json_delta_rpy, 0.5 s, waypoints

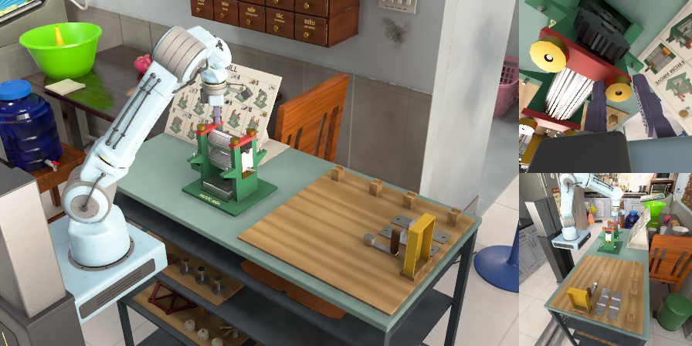R 516 10 211, -1 0 -100, 71 71 0, 28. Base. Camera -562 -1096 955, 64 57 -52, 65 -76 -3

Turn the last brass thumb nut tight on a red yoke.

{"arm": {"position": {"x": -2.2, "y": 13.2, "z": 0.9}, "rotation": {"roll": -0.3, "pitch": -0.2, "yaw": -62.0}, "grip": 0.00}, "base": {"forward": -0.1, "left": 0.2, "turn_left": 0.0}}
